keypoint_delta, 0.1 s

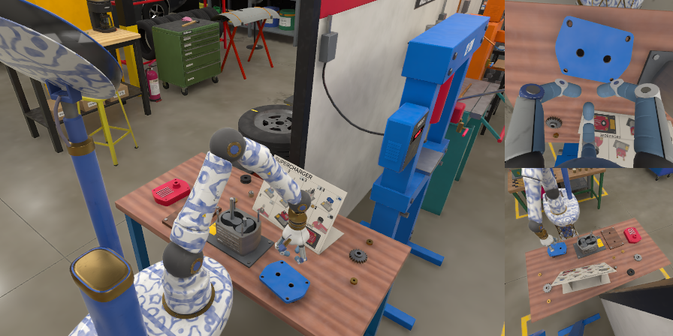R 153 981 906, 0 100 0, -41 0 91, 26, tips 0 -21 132, 19 11 132, -18 10 133. Base. Camera 1124, 0 55 83, 100 0 0

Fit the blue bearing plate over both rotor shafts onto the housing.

R492534468508500499491500500t500500500i500500500m499500500 B500500500
